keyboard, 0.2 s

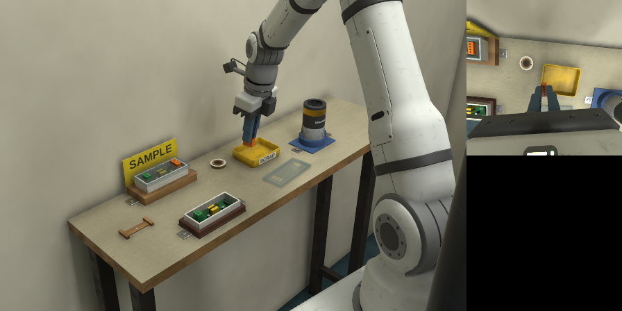R 34 571 1093, -14 98 10, 57 0 82, 11. Base. Camera 654, 0 50 87, 100 1 0

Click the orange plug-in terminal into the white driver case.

> a12 s45 e2 x11
